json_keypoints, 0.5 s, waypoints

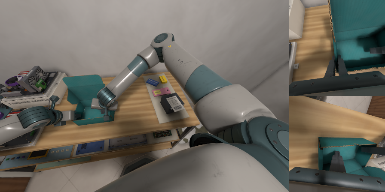R 539 91 41, 36 31 -88, 24 88 41, 0. L 569 244 45, 47 -14 -87, -27 -96 1, 10. Base. Head -24 50. Camera 127 -29 607, 58 -26 -77, -40 -92 0
{"right": {"points": [496.1, 54.0, 146.5, 537.1, 82.3, 36.9, 541.9, 100.0, 45.0]}, "left": {"points": [512.8, 260.6, 150.0, 564.7, 229.7, 45.2, 572.9, 259.0, 45.0]}, "base": [0.0, 0.0, 0.000], "head": [-0.415, 0.877]}

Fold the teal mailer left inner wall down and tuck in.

{"right": {"points": [556.0, 141.6, 226.1, 578.4, 169.9, 111.2, 581.0, 188.5, 118.0]}, "left": {"points": [512.4, 261.2, 148.8, 564.6, 231.7, 44.0, 571.9, 258.0, 43.8]}, "base": [0.0, -0.1, -0.001]}
